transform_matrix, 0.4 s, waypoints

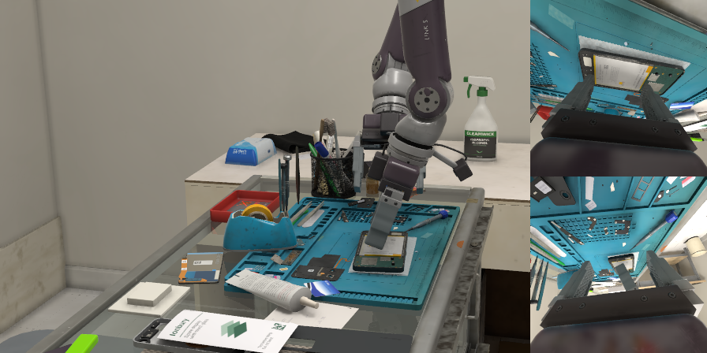R 414 -21 70, -8 59 -80, -99 -14 0, 94. L 399 127 39, 34 4 -94, -13 99 0, 83. Base. Camera 121 1414 486, 33 -91 -26, -94 -33 -3
right matrix: 0.116 -0.990 -0.083 0.414 -0.792 -0.142 0.593 -0.021 -0.599 -0.003 -0.801 0.070; gripper: 0.094
left matrix: -0.933 -0.132 0.336 0.399 -0.125 0.991 0.043 0.127 -0.339 -0.002 -0.941 0.039; gripper: 0.083
base: 0.000 0.000 0.000

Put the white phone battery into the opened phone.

left matrix: -0.933 -0.131 0.335 0.403 -0.124 0.991 0.043 0.129 -0.338 -0.001 -0.941 0.042; gripper: 0.003
